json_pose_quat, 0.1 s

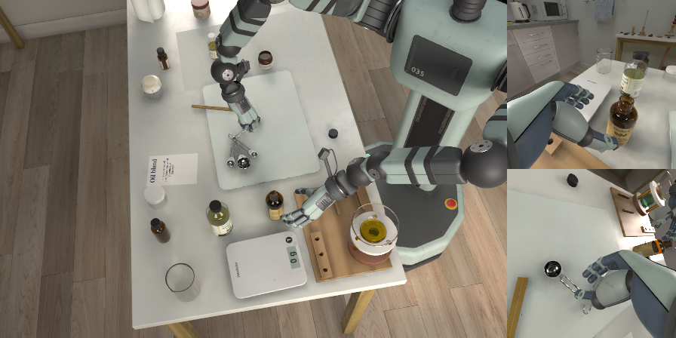R 387 -406 60, -3 -25 -97, 15 96 -26, 21, tips 12 23 105, 20 56 106, 6 56 105, -9 34 56. L 539 -124 97, 15 -71 -69, -98 -22 1, 72, tips 13 3 104, 18 -81 106, 4 -82 106, -10 -82 102. Base. Camera 977 201 1196, -36 -37 -86, -63 78 -7
{"right": {"position": [0.387, -0.406, 0.060], "rotation": [0.007, -0.076, -0.989, 0.129], "gripper": 0.021, "thumb": [0.012, 0.023, 0.105], "index": [0.020, 0.056, 0.106], "middle": [0.006, 0.056, 0.105], "ring": [-0.009, 0.034, 0.056]}, "left": {"position": [0.539, -0.124, 0.097], "rotation": [0.250, 0.717, -0.574, 0.308], "gripper": 0.072, "thumb": [0.013, 0.003, 0.104], "index": [0.018, -0.081, 0.106], "middle": [0.004, -0.082, 0.106], "ring": [-0.010, -0.082, 0.102]}, "base": [0.000, 0.000, 0.000]}

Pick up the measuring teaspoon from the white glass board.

{"right": {"position": [0.385, -0.413, 0.057], "rotation": [0.006, -0.055, -0.990, 0.129], "thumb": [0.012, 0.022, 0.105], "ring": [-0.008, 0.034, 0.056]}, "left": {"position": [0.539, -0.125, 0.094], "thumb": [0.013, 0.003, 0.105]}}
